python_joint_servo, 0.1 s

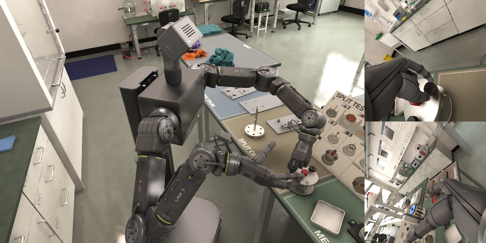R joints 16 54 19 142 49 -67 132, 476 -272 409, 69 73 5, 71 -65 -27, 81, tips 13 -10 103, 18 89 104, 3 90 105, -11 90 102, -24 88 86. L joints 84 25 -95 74 121 -61 -65, 538 22 97, 0 -1 -100, 21 98 -1, 5, tips 1 -26 104, 24 -50 105, 6 -38 58, -8 -35 52, -18 -34 47. Torso joints 743. Base. Camera 434 -729 852, -36 72 -60, 92 39 -8
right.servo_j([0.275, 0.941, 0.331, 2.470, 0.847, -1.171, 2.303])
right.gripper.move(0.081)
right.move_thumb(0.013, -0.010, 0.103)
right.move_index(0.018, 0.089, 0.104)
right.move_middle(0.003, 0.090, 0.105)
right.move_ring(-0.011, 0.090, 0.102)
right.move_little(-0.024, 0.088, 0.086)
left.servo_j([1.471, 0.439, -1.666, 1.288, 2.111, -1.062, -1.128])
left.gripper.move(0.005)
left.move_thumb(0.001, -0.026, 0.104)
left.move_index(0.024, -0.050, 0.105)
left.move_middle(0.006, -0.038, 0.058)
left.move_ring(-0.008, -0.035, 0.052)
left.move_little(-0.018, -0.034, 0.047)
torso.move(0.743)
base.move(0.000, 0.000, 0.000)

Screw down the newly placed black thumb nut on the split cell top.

left.servo_j([1.471, 0.437, -1.666, 1.286, 2.112, -1.063, -1.129])
left.move_thumb(-0.003, -0.025, 0.105)
left.move_index(0.028, -0.052, 0.105)
left.move_ring(-0.009, -0.035, 0.051)
left.move_little(-0.017, -0.034, 0.047)
